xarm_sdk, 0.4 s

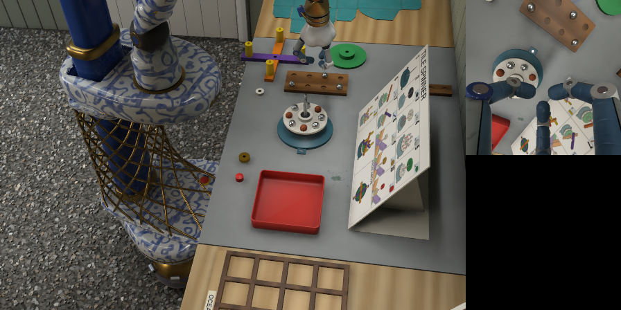R 534 104 190, 1 11 -99, 93 36 5, 18, tips 0 -20 131, 14 8 131, -14 8 131. Base. Camera 983 -1106 1228, -36 58 -73, 89 46 -7
arm.set_servo_cartesian([533.9, 104.0, 190.4, 177.1, -5.9, 111.1])
arm.set_gripper_position(107)
arm.move_thumb(0.0, -19.5, 131.3)
arm.move_index(13.6, 7.7, 130.9)
arm.move_middle(-13.6, 7.6, 130.9)
base.move(0.0, 0.0, 0.0)

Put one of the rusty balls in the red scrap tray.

arm.set_servo_cartesian([536.8, 29.2, 190.8, 176.4, -6.8, 111.8])
arm.set_gripper_position(136)
arm.move_thumb(0.0, -20.0, 132.4)
arm.move_index(16.2, 9.1, 132.2)
arm.move_middle(-16.3, 9.0, 132.3)
base.move(0.1, 0.0, 0.0)
